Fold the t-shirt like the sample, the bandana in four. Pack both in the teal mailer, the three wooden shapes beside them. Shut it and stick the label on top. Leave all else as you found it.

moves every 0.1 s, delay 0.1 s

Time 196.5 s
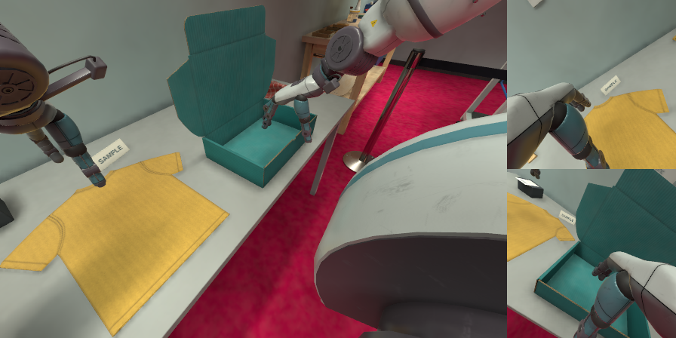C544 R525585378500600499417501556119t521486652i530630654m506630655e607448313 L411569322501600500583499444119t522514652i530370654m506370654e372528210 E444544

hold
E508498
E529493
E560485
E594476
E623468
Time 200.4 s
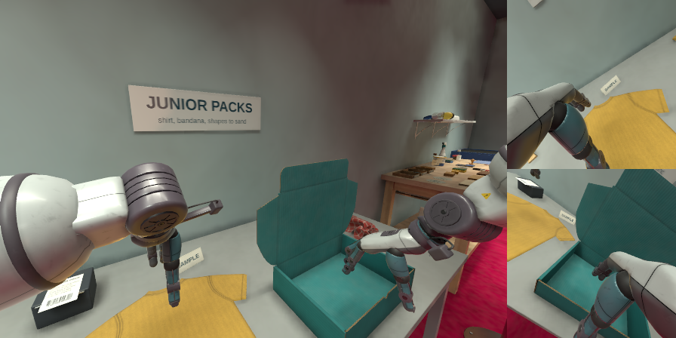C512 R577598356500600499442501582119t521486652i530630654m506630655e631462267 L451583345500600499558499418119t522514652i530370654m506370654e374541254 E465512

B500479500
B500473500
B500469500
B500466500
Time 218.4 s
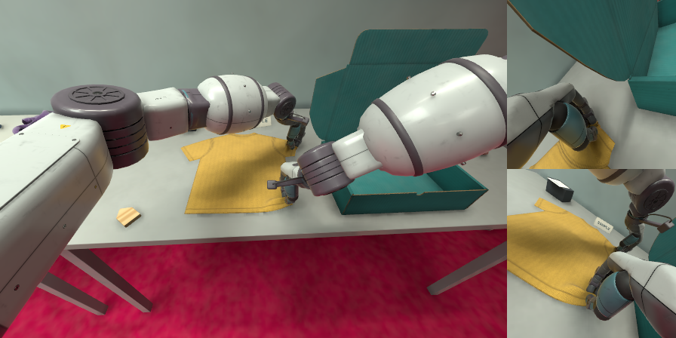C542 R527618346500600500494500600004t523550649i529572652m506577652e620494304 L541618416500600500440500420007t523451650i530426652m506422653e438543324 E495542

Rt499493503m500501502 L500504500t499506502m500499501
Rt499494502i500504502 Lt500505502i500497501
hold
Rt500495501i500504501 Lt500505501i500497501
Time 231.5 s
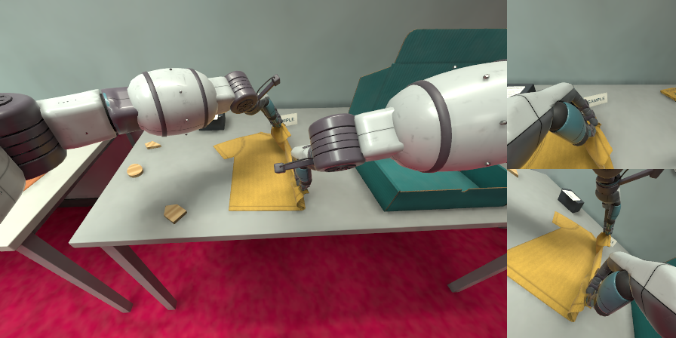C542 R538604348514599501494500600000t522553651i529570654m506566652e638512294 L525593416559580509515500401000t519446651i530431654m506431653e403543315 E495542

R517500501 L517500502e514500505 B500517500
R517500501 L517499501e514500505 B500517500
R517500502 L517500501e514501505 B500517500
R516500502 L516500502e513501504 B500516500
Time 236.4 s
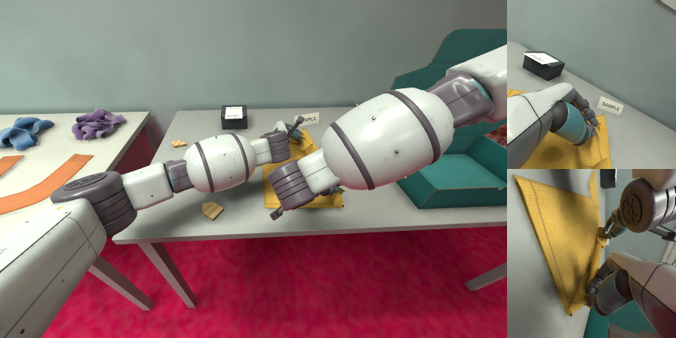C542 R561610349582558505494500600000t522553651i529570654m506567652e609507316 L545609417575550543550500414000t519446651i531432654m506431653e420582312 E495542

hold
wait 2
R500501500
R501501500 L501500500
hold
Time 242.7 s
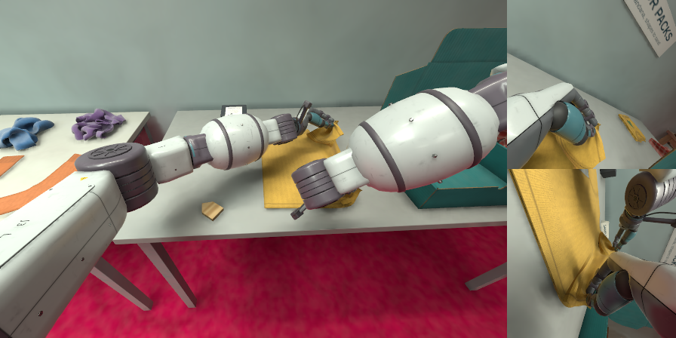C542 R572609349581558505494500600000t522553651i529570654m506567652e619506309 L572596418594532512512500401000t518446651i529431654m506431653e433574317 E495542

R488504499 L480511496502490492500
R489503499 L478511495502490492500
R490503499 L478512494502489493500e499555470
R491503500 L479510495501489495500e500546473
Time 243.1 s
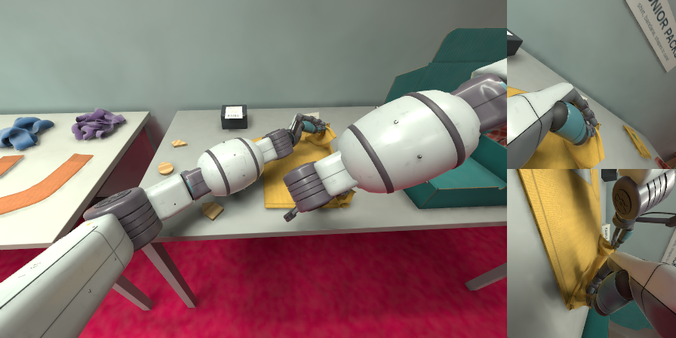C542 R568610348582558505494500600000t522553651i529570654m506567652e615507312 L564600417594523525526500403000t518446651i529431654m506431653e431597307 E495542

R491503500500500501500 L480510495501490496500e501539475
R493502499 L479511495501491497500
R493501499 L480510496501492497500
R502500501 L500501500500500500500
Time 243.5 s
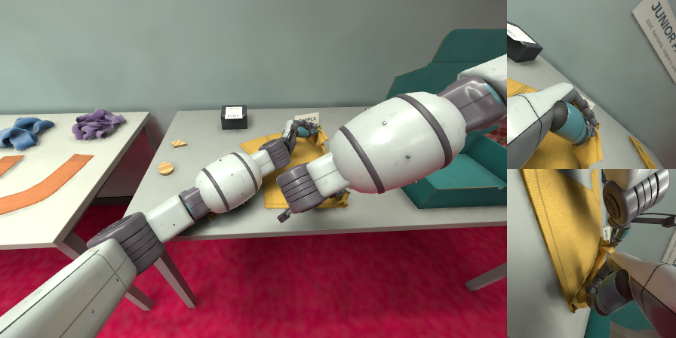C542 R564611348581558505494500600000t522553651i529570654m506567652e612508314 L560601416592520533533500406000t518446651i529431654m506431653e431605302 E495542

R505500502
R504500501 L499502501
hold
hold
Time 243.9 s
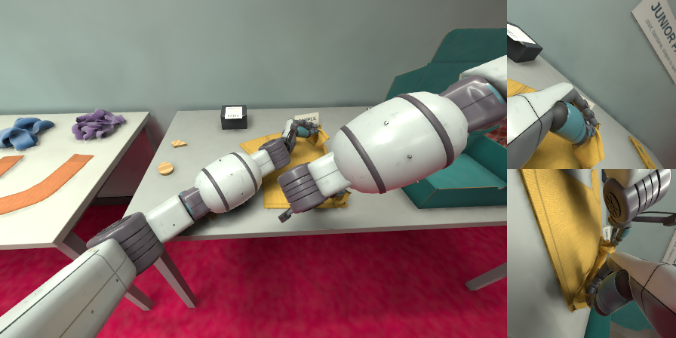C542 R566611349581558505494500600000t522553651i529570654m506567652e613508313 L559601416592520532533500406000t518446651i529431654m506431653e430605302 E495542

hold
hold
hold
hold
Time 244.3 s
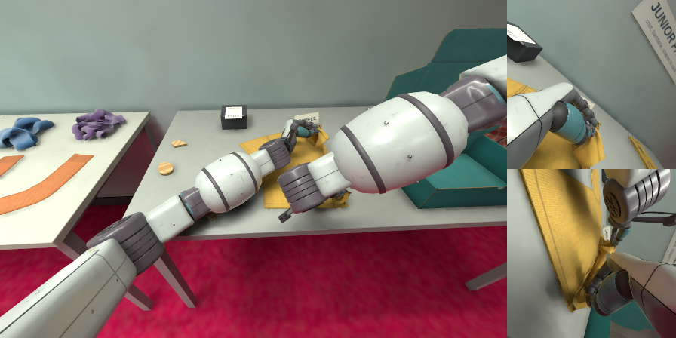C542 R566611349581558505494500600000t522553651i529570654m506567652e613508313 L559601416592520533533500406000t518446651i529431654m506431653e430605302 E495542

hold
hold
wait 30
Le498497502
Le493487508
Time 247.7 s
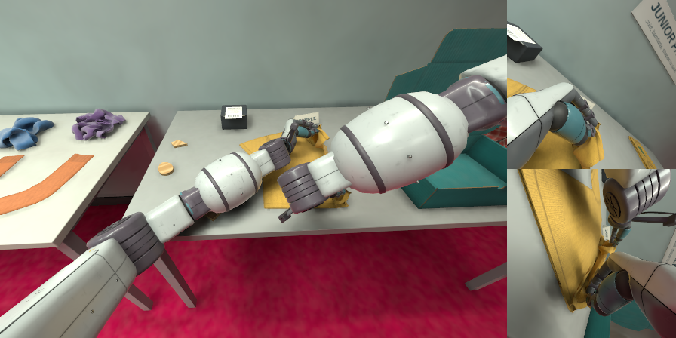C542 R566611349581558505494500600000t522553651i529570654m506567652e613508313 L559601416592520532533500406000t518446651i529431654m506431653e430604302 E495542

Le488476513
Le487470515
L501500499e489468516
Le490467516
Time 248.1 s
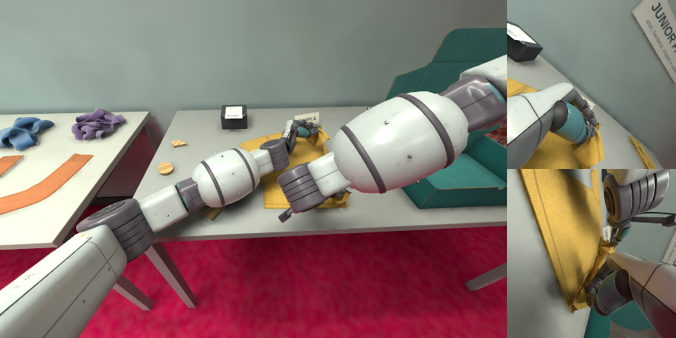C542 R566611348581558505494500600000t522553651i529570654m506567652e614508313 L559601416592519533533500406000t518446651i529431654m506431653e427597306 E495542

Le492465515
Le494464515
Le495465514
hold
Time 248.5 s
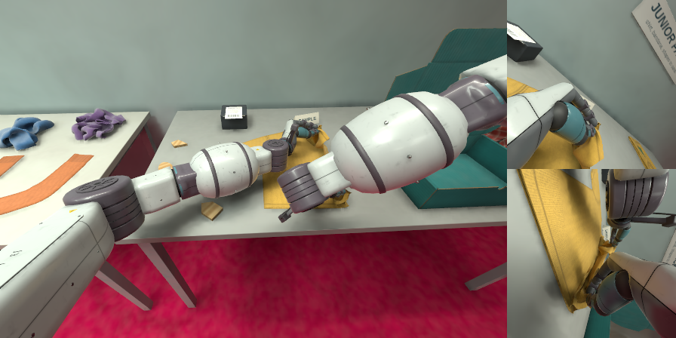C542 R566611348581558505494500600000t522553651i529570654m506567652e614508313 L559602416592519533533500406000t518446651i529431654m506431653e423581313 E495542

Le499487504
hold
hold
hold
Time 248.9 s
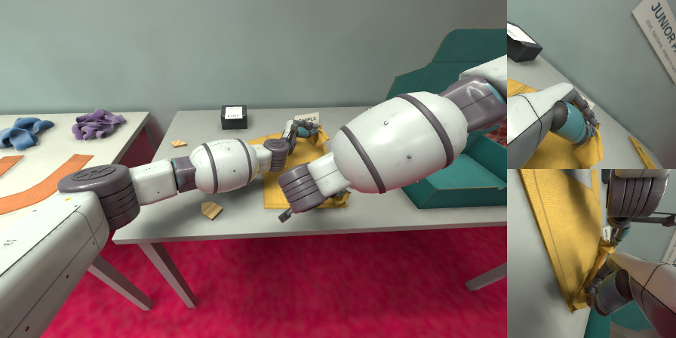C542 R566611349581558505494500600000t522553651i529570654m506567652e613508313 L559602416592520533533500406000t518446651i529431654m506431653e423578314 E495542

hold
hold
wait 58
R499500500 L497500500499500503500
R498500500 L494500500497499507500e494482505
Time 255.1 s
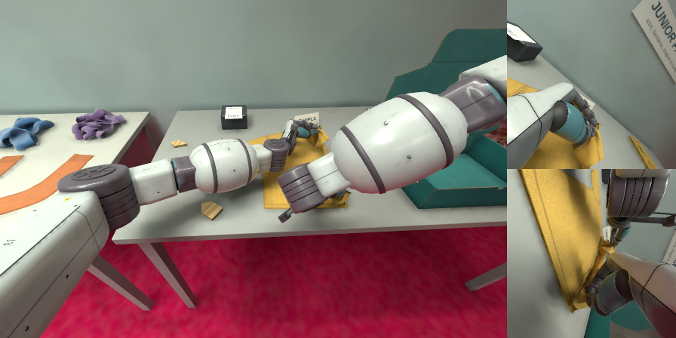C542 R566611348581558505494500600000t522553651i529570654m506567652e613508313 L559602416592520533533500406000t518446651i529431654m506431653e423578314 E495542

R497500500 L489500500496499511500e490474506
R496501499 L487504499495499513500e491472506
R495501499 L484506500495498513500e492476505
R495501500 L485510498495496512500e494486502
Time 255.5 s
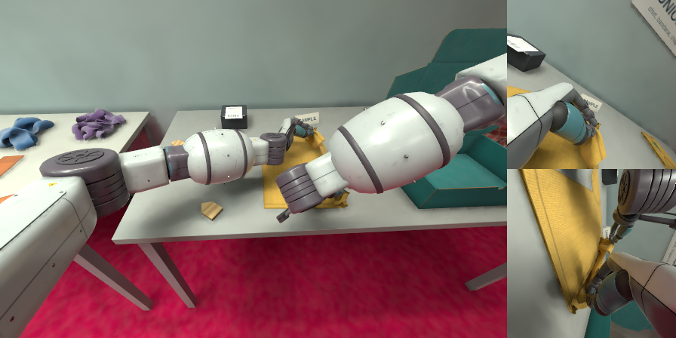C542 R564612348581558505494500600000t522553651i529570654m506567652e612508314 L554604416587538533535500407000t518446651i529431654m506431653e419567316 E495542

L488511498496496509500e495495500
R498500500 L493506499498498506500e498499500
L497504499499499503500e499500500
hold
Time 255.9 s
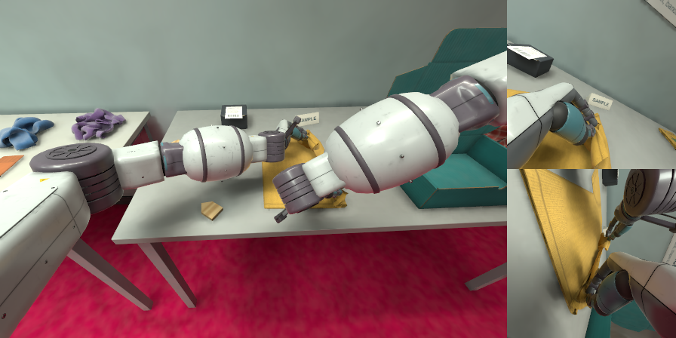C542 R563611348581558505494500600000t522553651i529570654m506567652e611508315 L550607415581547535539500408000t518446651i529431654m506431653e418566316 E495542

L500500500499500501500
hold
hold
hold
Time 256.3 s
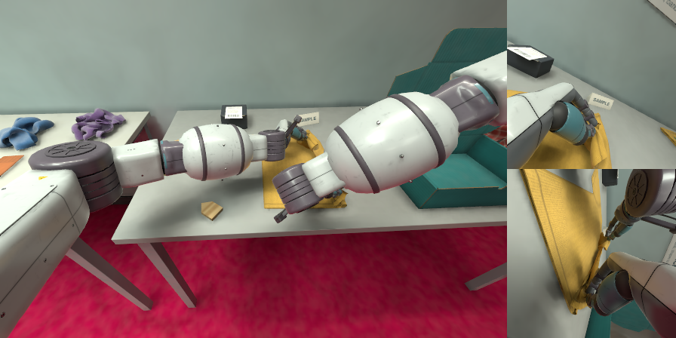C542 R563611348581558505494500600000t522553651i529570654m506567652e611508315 L550607415581548534539499408000t518446651i529431654m506431653e418565317 E495542

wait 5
R499500500t503518492i500484494 L498500501t506480491i500515494m501506497
R498500500t501509497i501490497m500499500 L496500503t505490496i500509497m501503499
R498500500500500501500t500493501i501501499m500507501 L494500504t504506501i500498500m500497501
R498500500500500502500t499491502i500502500m500505502 L493500503t503509502i500498501m500498501
R497499500500500503500t499487502i500506500m500509501 L491500502t504513502i500494501m500494501
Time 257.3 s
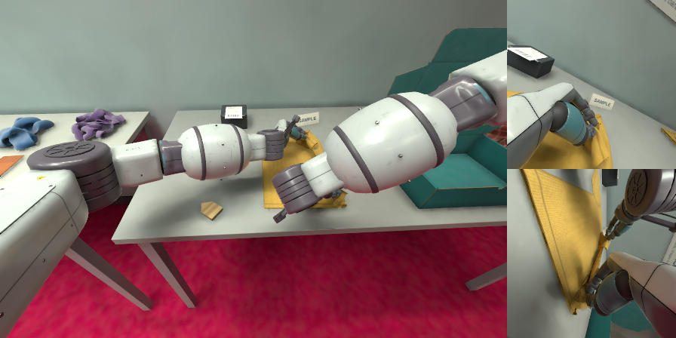C542 R562612348581559505494500600000t522550651i530570654m506570653e611508315 L548608416581548534539499408000t519449652i529431654m506430654e417565316 E495542

R496499499500500503500t500492502i500504501m500503501 L490499502500500501500t501508502i500496501m500498501
R495499499500500503500t500493501i500505501m500505501 L489499502499500502500t500506500i500495500m500496500
R494498500500500504500t500498500i500502500m500501500 L488498502499500503500t500501500i500499500m500499500
R491496500499500506500t500496500i500504500m500505500 L486498501499500504500t500503500i500496500m500496500
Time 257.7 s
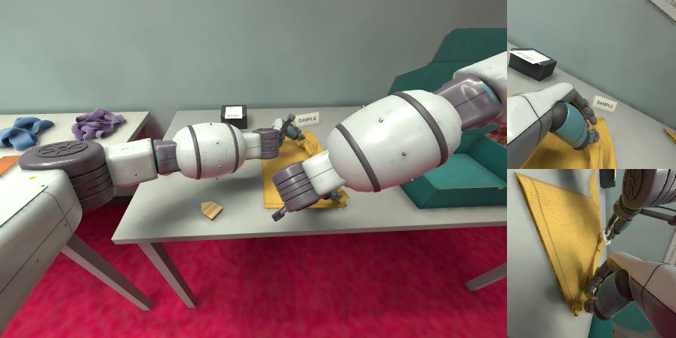C542 R560611348578562505494500600016t521539653i530576655m506576655e612508314 L544607417580549534539499408013t522459653i530425655m506426654e414563316 E495542

R489494499499500508500t500494500i500507500m500507500 L485495499498500505500t500506500i500494500m500493500e490479501
R488490498499500511500t500491500i500509500m500510500 L482491496496503509500t500509500i500491500m500490500e487463502
R489485497499501514500m500507500 L480486493495506513500t500509500i500491500m500491500e487447503
R491481497499500516500 L479483491495507515500e489439502
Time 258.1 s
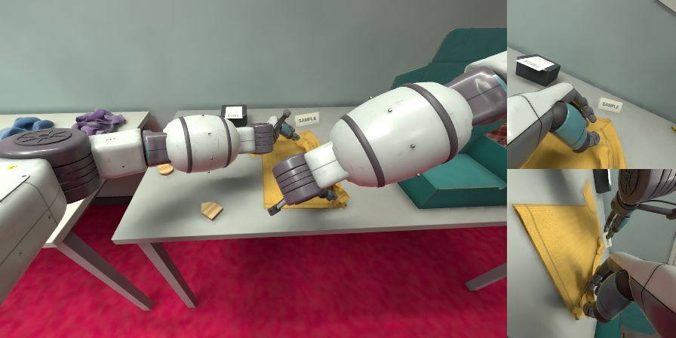C542 R555609348569572504494500600031t521532653i530584654m506584654e618507310 L537605416576558530537500407028t522466653i530418655m506417654e409551316 E495542

R494481497499500517500 L480483490494507516500
R498481497499500517500 L481484490494507517500
R502480498499500516500 L482484489495507517500
R505480499499500516500 L483484487495507517500
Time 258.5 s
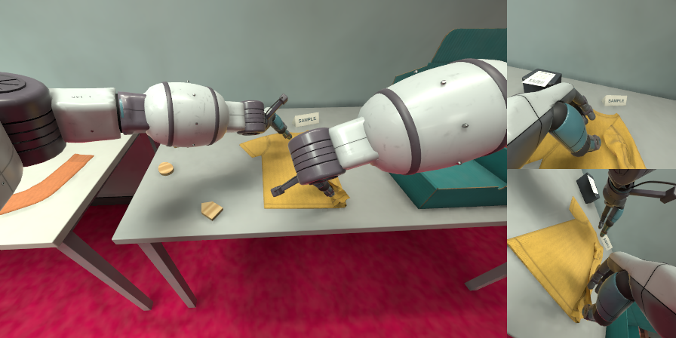C542 R552601346551586503494500600036t521530653i530586654m506586654e632506299 L528599412564575519528501404036t521470653i530414655m506414655e406528316 E495542

R507479499499500517500 L484484486496506517500
R510479499499500517500 L486483485496506518500e508451494
R514478499499500517500 L487484483496506518500e510455494
R517478500499500517500 L488483483496506518500e510459493
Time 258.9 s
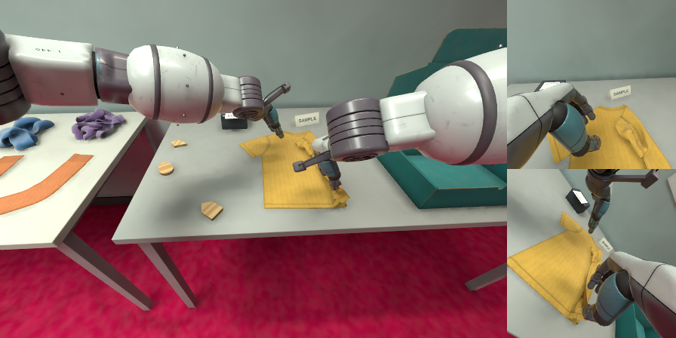C542 R554594346532595502494500600036t521530653i530586654m506586654e644508287 L521595406548587511520501402036t521470653i530414655m506414655e407515314 E495542

R519477500499501517500 L488486482496506518500e510465493
R522477500499501516500 L490484481496506518500
R523478500499500515500 L491486481497505517500
R516486500499500510500 L495491487498503511500
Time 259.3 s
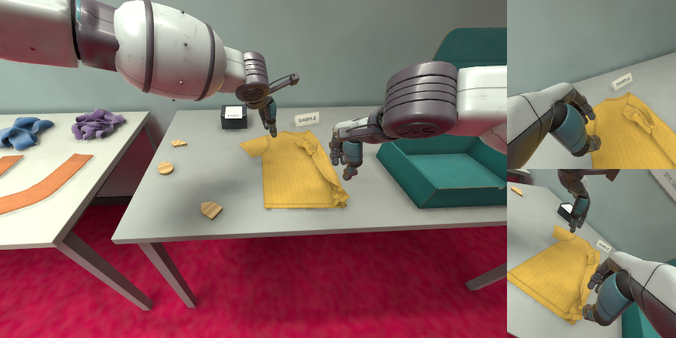C542 R560584346509600500494500600036t521530653i530586654m506586654e659515267 L515588399526596504512501401036t521470653i530414655m506414655e410499311 E495542

R507495501
R500500502500500501500 L499500501499501501500
hold
L500500501
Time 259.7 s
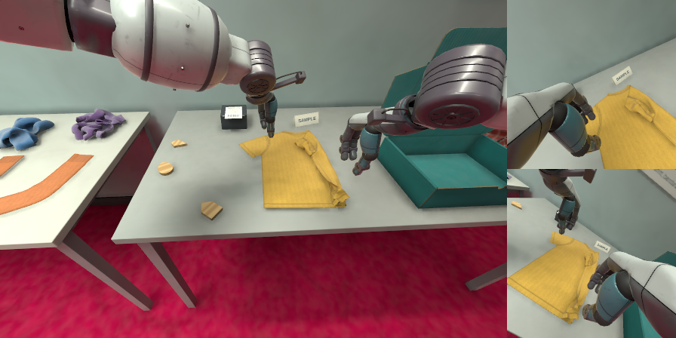C542 R564581346500600500494500600036t521530653i530586654m506586654e664519258 L513586395517599502509500400036t521470653i530414655m506414655e412495310 E495542

Ri500501500
R502500500501496500500
R503500502501492501500t500499500m500501500
R505501503501488502500i500501500
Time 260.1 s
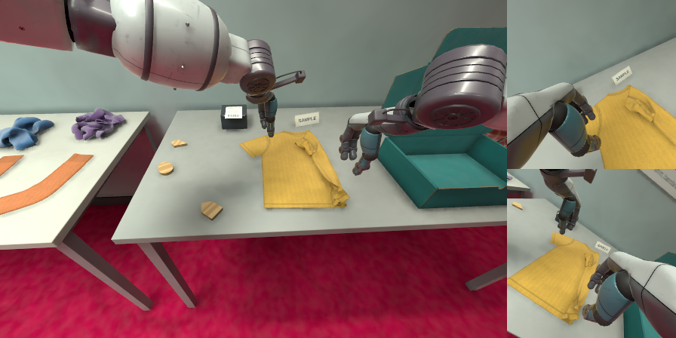C542 R564581346500600501490499600036t521530653i530587654m506586654e665520256 L513586396517599501509500400036t521470653i530414655m506414655e412495310 E495542

R507502503502485502500t500498500i500501500m500502500
R507503502503484502500i500502500
R506503502502484503500
R505504501502483503500t500498500i500502500m500501500
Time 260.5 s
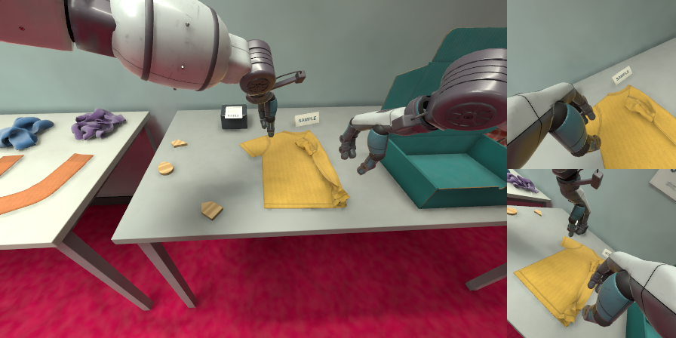C542 R566581347497600503470496595039t521528653i530588654m506588655e668525249 L513586396517599501509500400036t521470653i530414655m506414655e412495310 E495542

R505505502502483503500m500501500
R505506502502483503500t501498500m500502500
R504507502502483503500i500501500
R504507501502483503500t500498500i500502500m500502500
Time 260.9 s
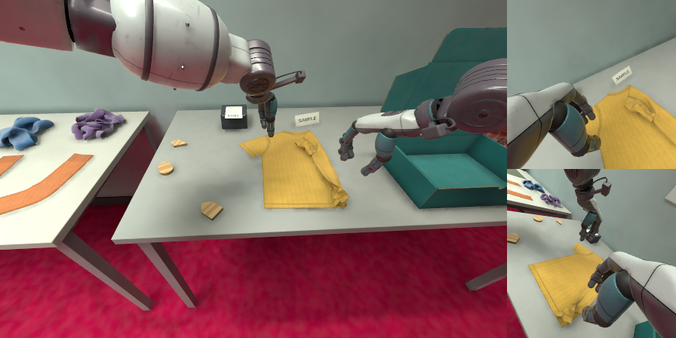C542 R568583348493600505448492585043t521526653i530590654m506590655e670529245 L513586396517599501509500400036t521470653i530414655m506414655e412495310 E495542

R504508501502484502500
R503508501502484502500t500498500i500502500m500502500
R502509500502483503500
R502510501502483503500t500498500i500501500
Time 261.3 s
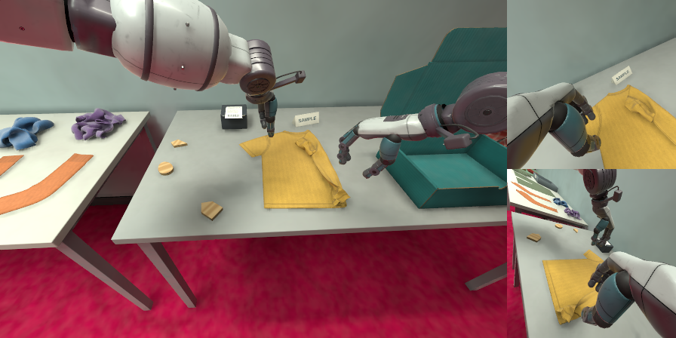C542 R569587348488599506430487570047t521525653i530592655m506592655e670531243 L513586396517599501509500400036t521470653i530414655m506414655e412495310 E495542

R502511501502483503500i500501500m500501500
R502511501502483502500t500498500i500502500m500502500
R502511500502483502500i500501500m500501500
R502512500502484503500t500498500i500502500m500502500
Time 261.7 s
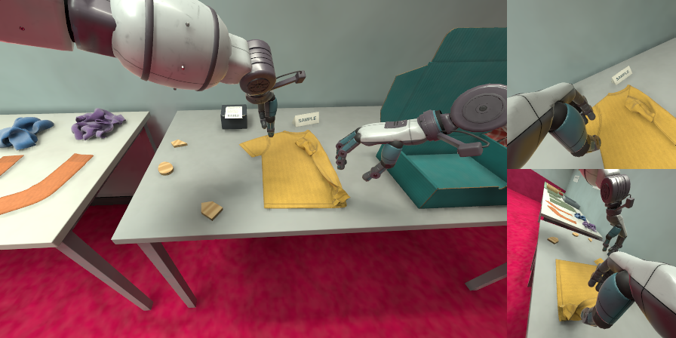C542 R570591349484598506415483550050t521523653i530593655m506594655e669531246 L513586396517599501509500400036t521470653i530414655m506414655e412495310 E495542

R501513500502484503500
R501513501502483503500t500498500i500502500m500502500
R500513501502483502500e495502516 Le499500500
R500515501502483503500t500498500i500502500m500502500
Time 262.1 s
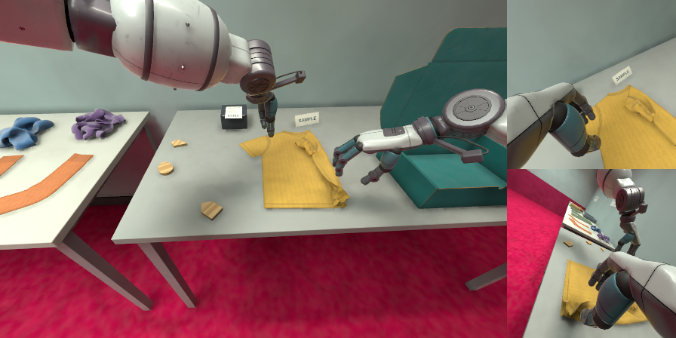C542 R571596349478597505407478529053t521521653i530595655m506595655e668531251 L513586396517599501509500400036t521470653i530414655m506414655e412495310 E495542

R500519499501483503500i500501500m500501500
R500524498500484504500t500498500i500502500m500502500
R499529496500485504500i500501500m500501500
R499526496500487504500t500498500i500502500m500501500
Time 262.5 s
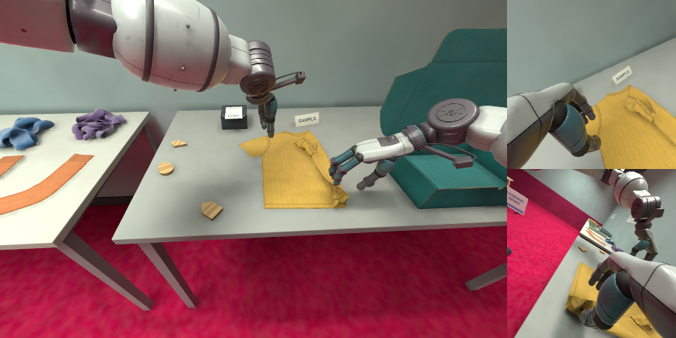C542 R570605348473596501404473506057t521519653i530597655m506597655e665533259 L513586396517599501509500400036t521470653i530414655m506414655e412495310 E495542

R499519497500491503500m500501500
R500510498
hold
R500500500500499500500
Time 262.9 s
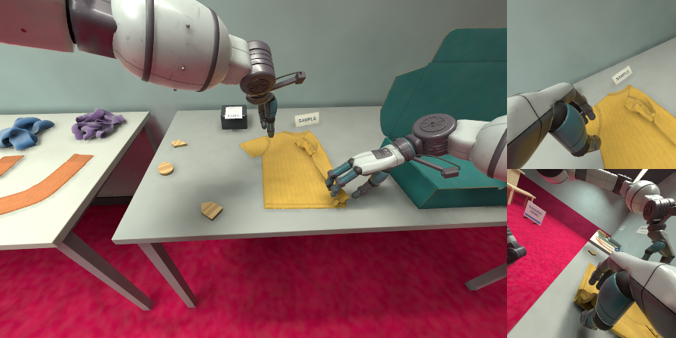C542 R570612347469595499405469495060t521518653i530598655m505598655e664534262 L513586396517599501509500400036t521470653i530414655m506414655e412495310 E495542

hold
hold
R497500500t501502500i500498500m500498500
R495500499t501504500
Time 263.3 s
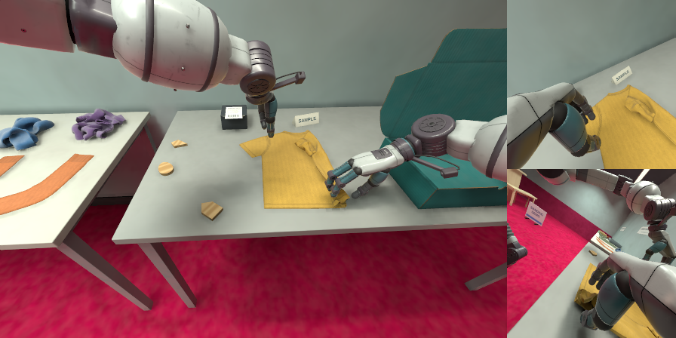C542 R570612347469595498405469495060t521518653i530598655m505598655e663534262 L513586396517599501509500400036t521470653i530414655m506414655e412495310 E495542

R493501499t501513499i500492499m500496499
R493501499t500502500i500498500m500497500
R494501499t500503500i500496500m500495500
R495501500t500501500i500497500m500495500
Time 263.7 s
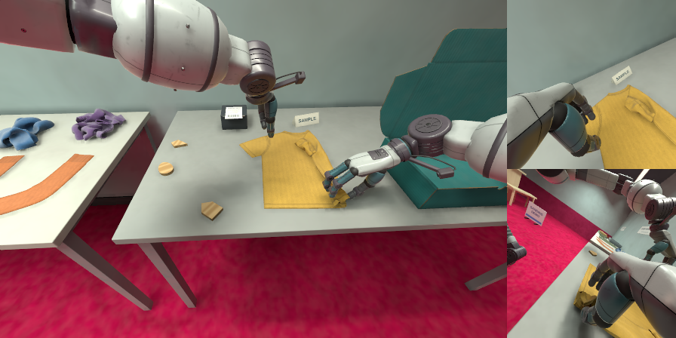C542 R567612347469595498405469495048t522525653i530593654m506594654e663534264 L513586396517599501509500400036t521470653i530414655m506414655e412495310 E495542

R496501500t500503500i500496500m500495500
R497501500t500503500i500496500m500495500
R498501500t500503500i500496500m500495500
R498502500t500503500i500496500m500495500
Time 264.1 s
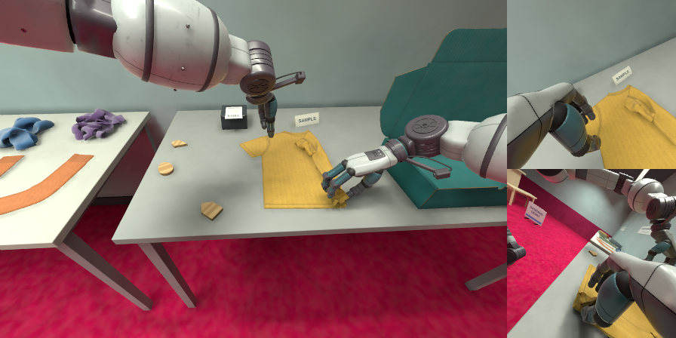C542 R566613347469595498405469495041t522527653i530589654m506588655e663534265 L513586396517599501509500400036t521470653i530414655m506414655e412495310 E495542

Rt500503500i500496500m500495500
R501501499t500505500i500495500m500495500
R502501500t500503500m500495500
R502501500t500505500i500495500m500495500
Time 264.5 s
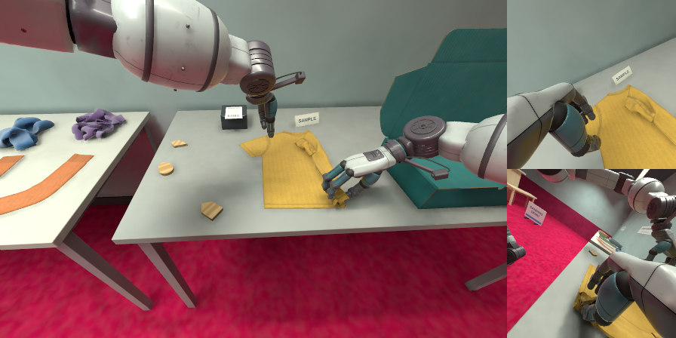C542 R565613346469595498405469495031t522531653i530583654m506582654e663534264 L513586396517599501509500400036t521470653i530414655m506414655e412495310 E495542

R503501500t500507500m500495500
R503501500t500505500i500495500m500495500
R504501500t499506500m500495500
R504501500i500496500m500495500
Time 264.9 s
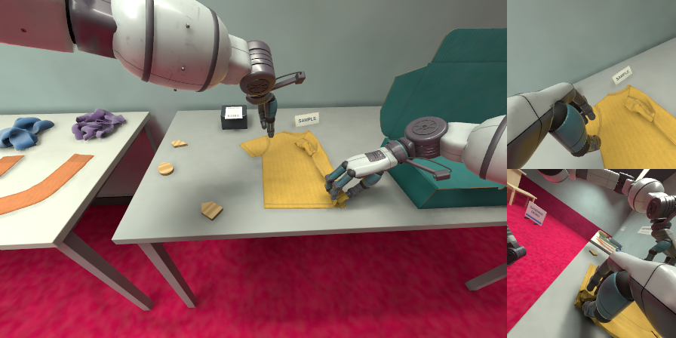C542 R566614346469595498405469495019t522538653i530578654m506576655e663534264 L513586396517599501509500400036t521470653i530414655m506414655e412496310 E495542

R504501501t500504500i500496500m500495500
R503501501t500504500i500496500m500495500
R502501500t500504500i500496500m500495500
Rt500504500i500496500m500495500
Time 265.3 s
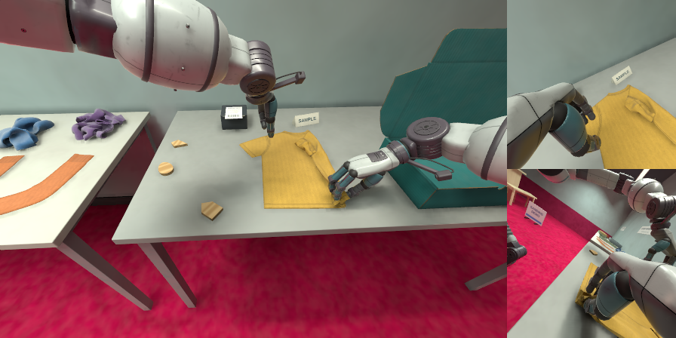C542 R568614347469595498405469495010t521542653i530574654m506571655e663534264 L513586396517599501509500400036t521470653i530414655m506414655e412496310 E495542

R501500500t500504500i500496500m500494500
Rt500504500i500496500m500494500
Rt500504500i500496500m500494500
Rt500504500i500495500
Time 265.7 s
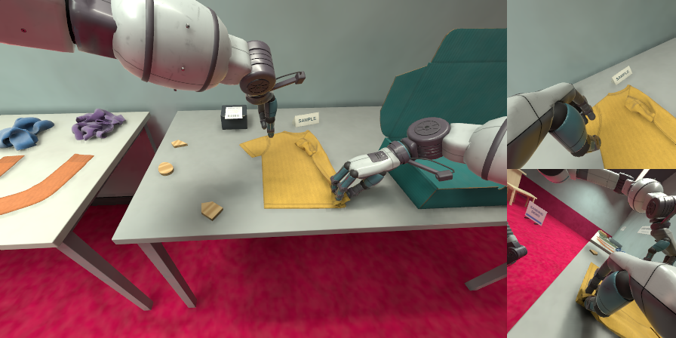C542 R568614347469595498405469495000t522547653i530569655m506563655e663534264 L513586396517599501509500400036t521470653i530414655m506414655e412496310 E495542

Rt500505500i500495500
Rt500506500i500494500
Rt500502499i500493499
Rt501515495i499490496m501495497
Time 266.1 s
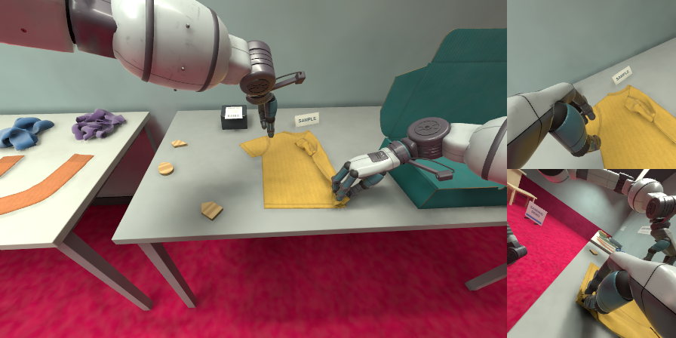C542 R568614347469595498405469495000t522547655i530567656m505562656e663534264 L513586396517599501509500400036t521470653i530414655m506414655e412496310 E495542

Rt502526490i499483493m501492495
Rt503535486i498480491m501490494
hold
Rt503532487
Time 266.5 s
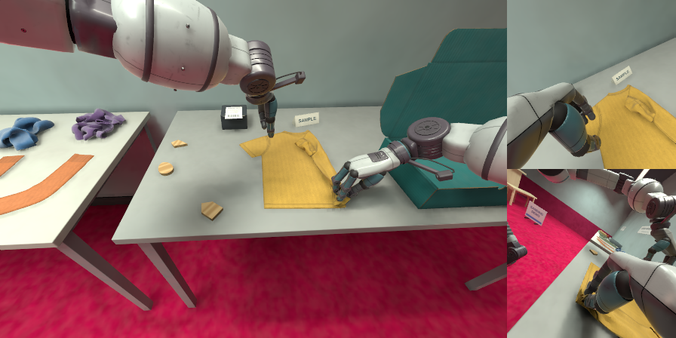C542 R568614347469595498405469495000t522550654i536562655m505560654e663534264 L513586396517599501509500400036t521470653i530414655m506414655e412495310 E495542

Ri491486493
hold
Ri491485493
Rt504528488i494482492
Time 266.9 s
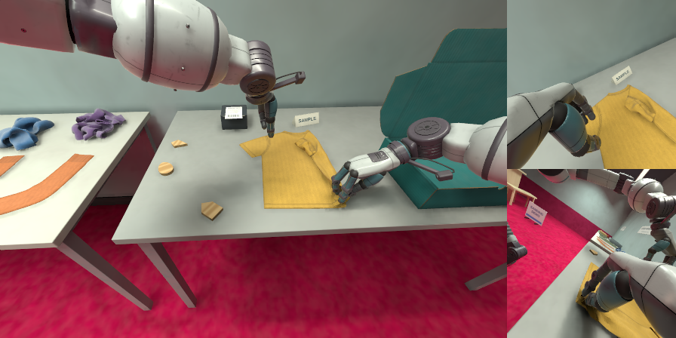C542 R568614347469595498405469495000t521553653i534563655m505561655e663534264 L513586396517599501509500400036t521470653i530414655m506414655e412495310 E495542

hold
hold
Ri490485493
R500500500500500499500
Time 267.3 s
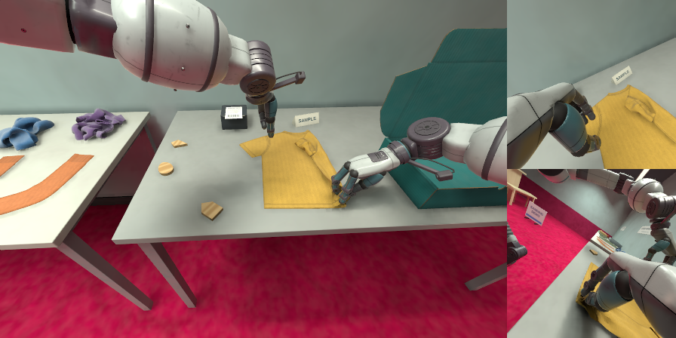C542 R568614347469595498405469495000t522553653i539562654m505561655e663534264 L513586396517599501509500400036t521470653i530414655m506414655e412495310 E495542

R499497500500500496500
R498493499500500493500i496481491
R496490498501500489500
R495489498501500486500
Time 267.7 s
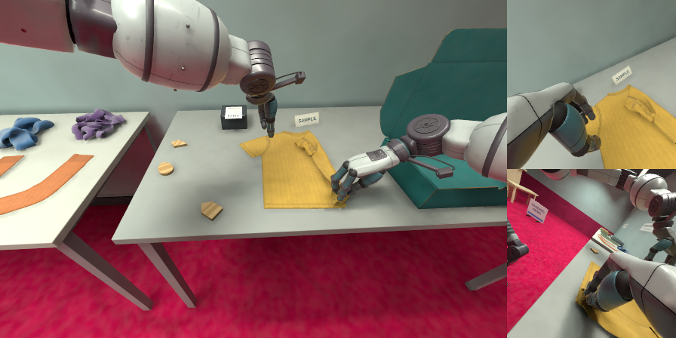C542 R568613346474597498404474495000t520554653i531565655m504562655e663533264 L513586396517599501509500400036t521470653i530414655m506414655e412495310 E495542

R494491499501500485500
R493495499501500484500
R492498499501500484500i498479491
R492498499501500484500
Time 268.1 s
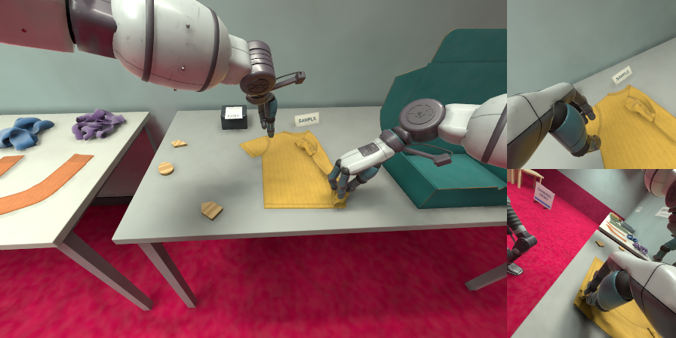C542 R566610346497600500400497495000t520554653i531565655m504563655e660525269 L513586396517599501509500400036t521470653i530414655m506414655e412496310 E495542

R491499499501500485500e488485518
R490499499501500485500
R489500499501500484500
R489500499502500484500
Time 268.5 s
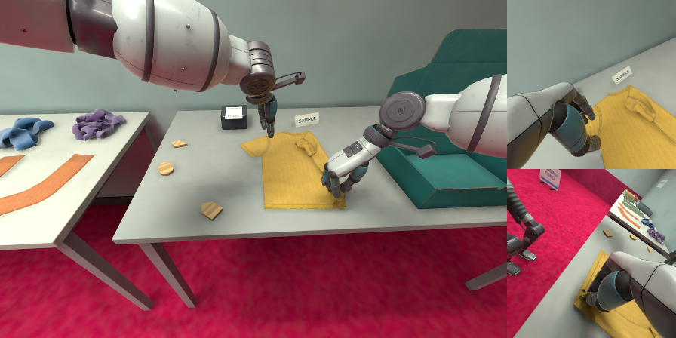C542 R563610346518598501402518495000t519554653i526567656m504563655e654518277 L513586396517599501509500400036t521470653i530414655m506414655e412496310 E495542

R489501498501500485500
R489501499501500485500
R489502499501500484500
R489504499501499484500
